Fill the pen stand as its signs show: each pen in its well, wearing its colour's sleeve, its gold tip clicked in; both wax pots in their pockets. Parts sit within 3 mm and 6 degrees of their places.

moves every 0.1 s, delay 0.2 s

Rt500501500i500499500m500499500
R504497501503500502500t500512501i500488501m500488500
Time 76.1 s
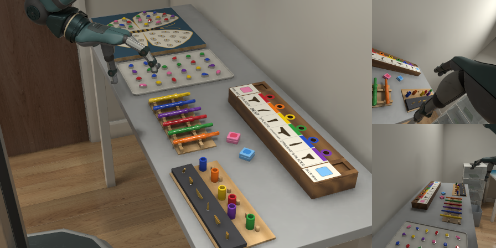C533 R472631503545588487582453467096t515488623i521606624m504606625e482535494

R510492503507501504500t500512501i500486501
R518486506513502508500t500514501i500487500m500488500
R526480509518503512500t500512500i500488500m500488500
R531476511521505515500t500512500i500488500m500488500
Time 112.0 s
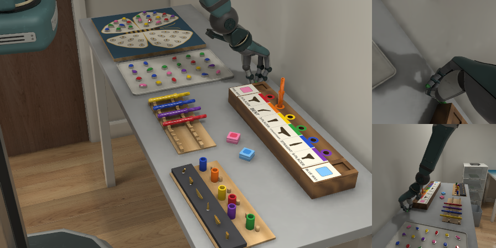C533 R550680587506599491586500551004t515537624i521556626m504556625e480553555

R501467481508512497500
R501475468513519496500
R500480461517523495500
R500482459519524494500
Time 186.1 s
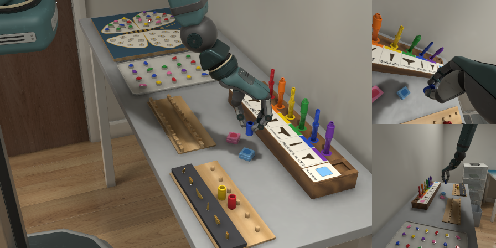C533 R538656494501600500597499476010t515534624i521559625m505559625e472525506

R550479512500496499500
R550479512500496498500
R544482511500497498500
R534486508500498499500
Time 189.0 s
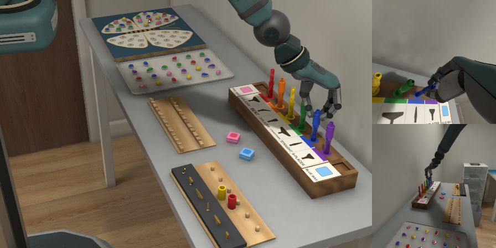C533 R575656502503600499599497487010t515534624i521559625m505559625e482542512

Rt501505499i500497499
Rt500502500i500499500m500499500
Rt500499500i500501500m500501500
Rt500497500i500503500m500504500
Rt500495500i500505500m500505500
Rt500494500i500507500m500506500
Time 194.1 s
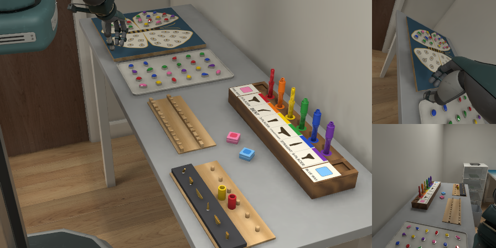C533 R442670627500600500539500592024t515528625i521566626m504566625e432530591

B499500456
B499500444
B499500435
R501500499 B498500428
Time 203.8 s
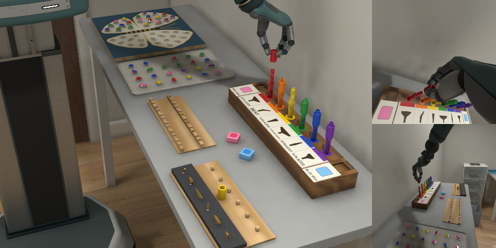C533 R555641553503600500600497496009t515535624i521558625m504559625e460529553

hold
hold
hold
hold
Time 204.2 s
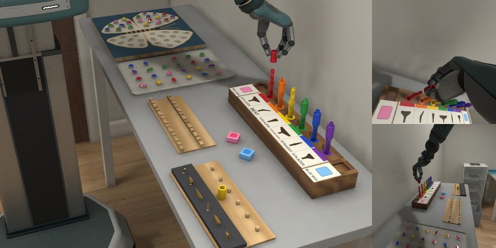C533 R555642553503600500600497496009t515535624i521558625m504559625e460529553

R501506499501501502500
R502512500502503503500
R502513500
R500511500
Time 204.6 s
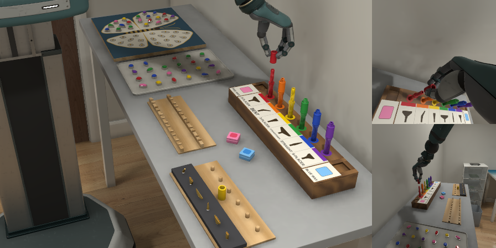C533 R555643553501600501600499495009t515535624i521558625m504559625e461530553

R499508500500500500500
R499507500
hold
hold
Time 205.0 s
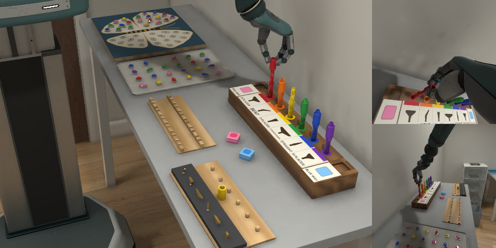C533 R555647553500600502600500494009t515535624i521558625m504559625e463534553

hold
hold
R500500500
R500503500
R499509500
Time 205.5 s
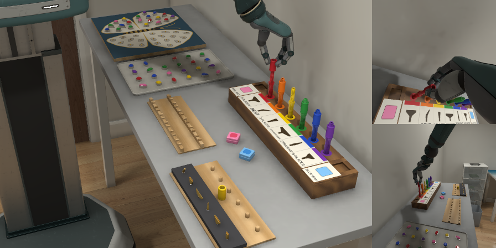C533 R555648553500600502600500494009t515535624i521558625m504559625e463534553

R499513500
R500514500
R500514500
R500513500
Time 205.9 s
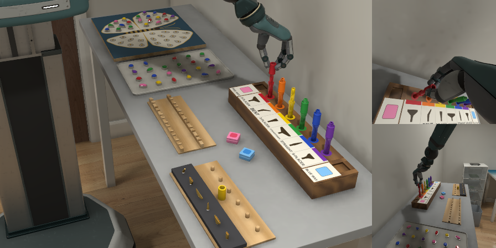C533 R555651553500600502600500494009t515535624i521558625m504559625e464536553

R499510500
hold
hold
hold
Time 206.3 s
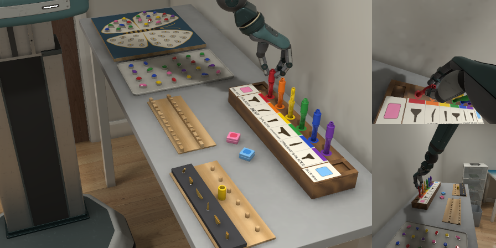C533 R555657553500600502600500494009t515535624i521558625m504559625e466540553

R500500500m501495498
Rt500506499i500496499m500498499
Rt500501500i500499500m499500500
Rt500498500i500502500m500502500
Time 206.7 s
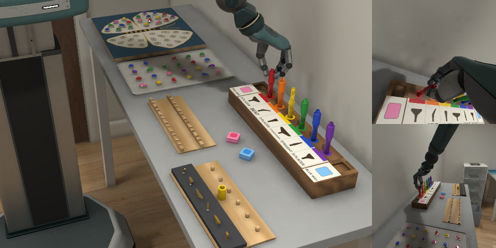C533 R555657553500600502600500494009t515535624i521558625m504559625e466540553

Rt500496500i500504500m500504500
R500500500t500495500i500507500m501506500
Rt501495500m500505500
Rt501497500
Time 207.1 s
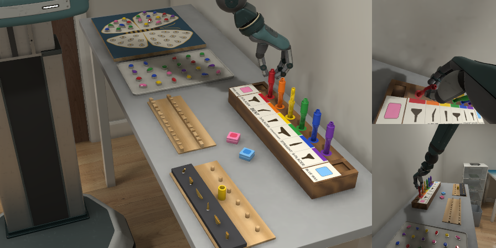C533 R555657553500600502600500494017t514531624i522562625m504563625e466540553

Rm500501500
R500493500
R500480500
R496472491500502500500
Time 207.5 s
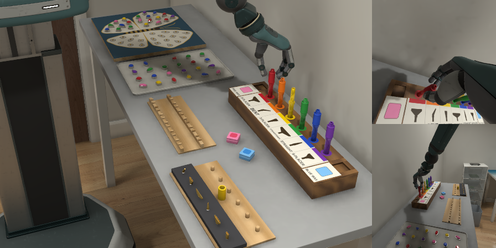C533 R555657553500600502600500494023t515528624i522566626m504566625e466540553

R489474475500504500500
R483484459500507500500
R480497450500508500500
R478508447500509501500
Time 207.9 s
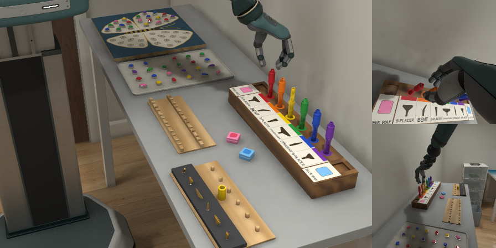C533 R552646544501600502599500488023t515528624i522566626m504566625e461531549

R478512446499509501500
R478514445499510500500
R478515445500510500500
R477517446500510500500
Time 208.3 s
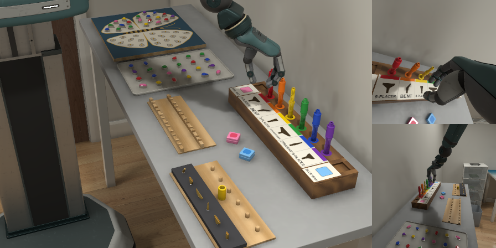C533 R543650523500600501597500475023t515528624i522566626m504566625e459530539

R478517446499509500500
R478518446499509500500
R478517446500510500500
R477518446500510500500
